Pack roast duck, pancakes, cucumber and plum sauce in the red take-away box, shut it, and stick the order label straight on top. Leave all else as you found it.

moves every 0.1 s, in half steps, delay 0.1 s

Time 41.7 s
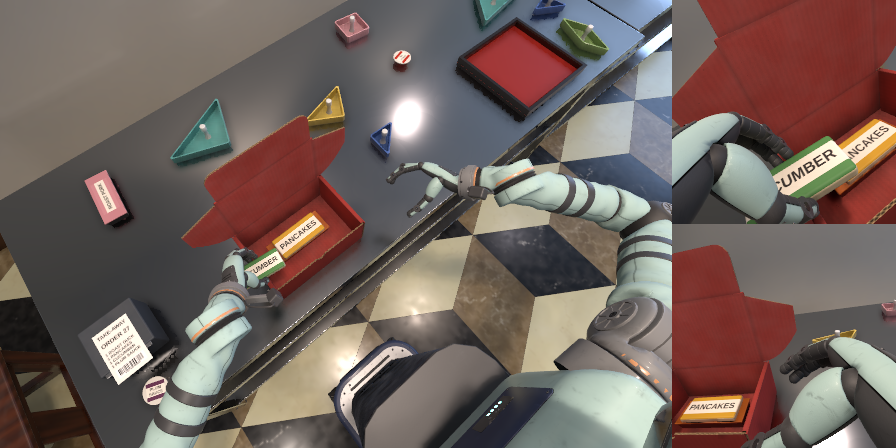C566 R531657336425557466459500591069t512498605i518580605m503580605e644652316 L461670306531591526554505416041t514488605i518435605m504434605e435644205

L558496578502490501500
L552498568502490501500
L540498552
L526498534501496498500
L513498514
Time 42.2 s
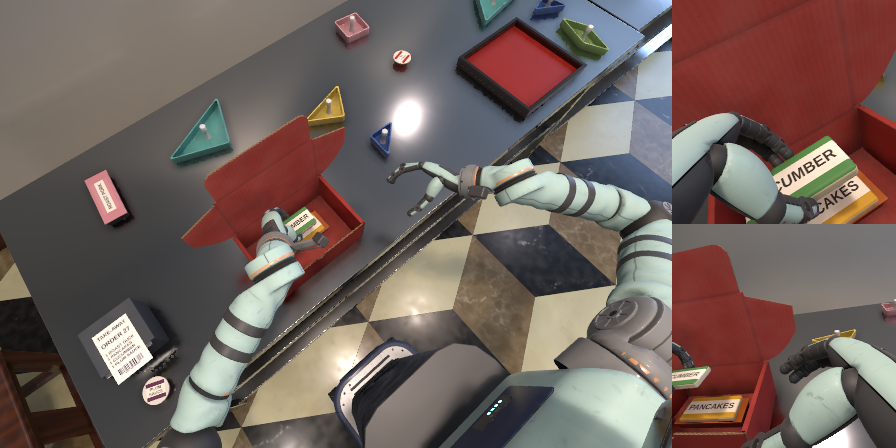C566 R532657337425557466459500591069t512498605i518580605m503580605e644652316 L476669327529591529561506421041t514488605i518435605m504434605e447646230

L502498501502498501500t501492499i499505499m500502499
hold
hold
Lt501491499m500503500
Lt501490499i500507500
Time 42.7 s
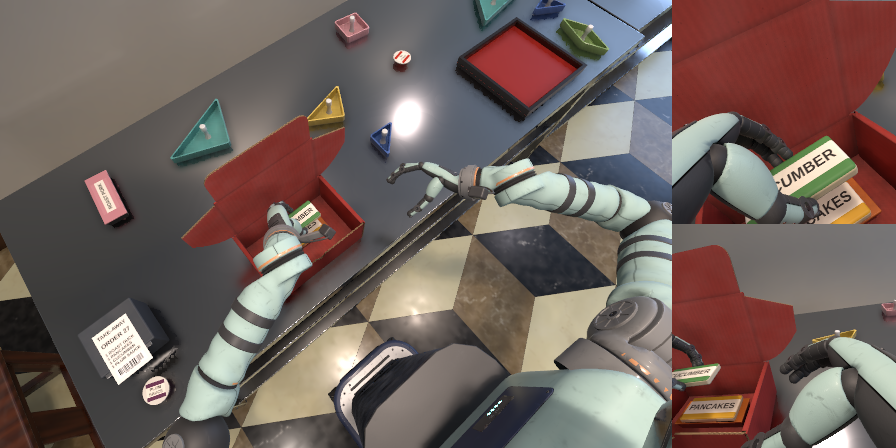C566 R531657336425557466459500591069t512498605i518580605m503580605e644652316 L477669329528591530562506422041t514488605i517434605m503434605e447646231

L499496498t501489498i500507499m500504499
L497496495
Lt501490499i500506499m500503499
Lt500492499
Lt500490499
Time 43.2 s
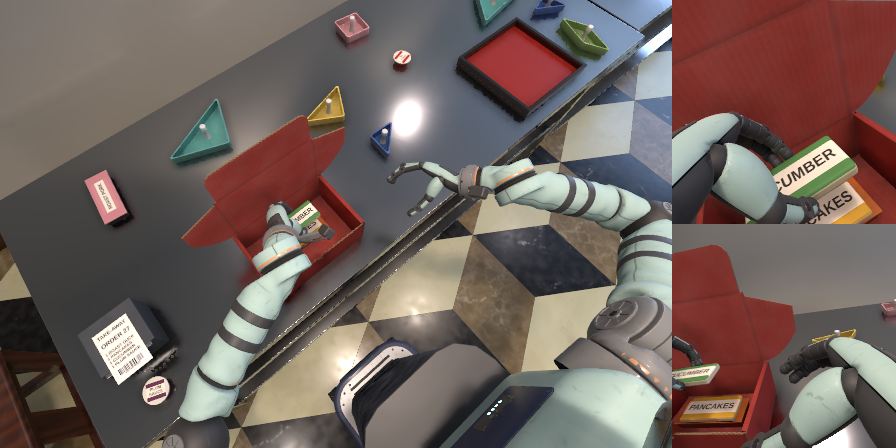C566 R532657336425557466459500591069t512498605i518580605m503580605e644652316 L477669329528591530562506422041t514488604i517435605m503435605e447646231

Lt500489499
L498506499i500507499
L495522505
L492542506
L493560502500500500500
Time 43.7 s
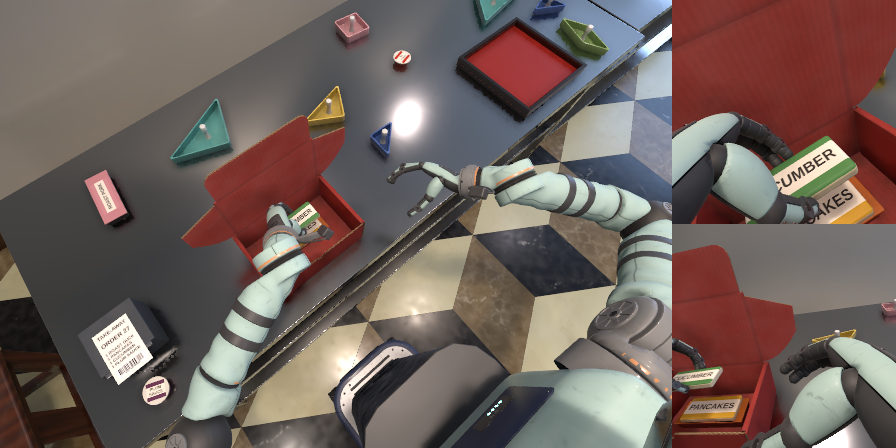C566 R532657336425557466459500591069t512498605i518580605m503580605e644652316 L476673330528591530562506422041t514488605i517435605m503434605e448647231

L498564499
L499560498
L499548496
L501534496
L501520496
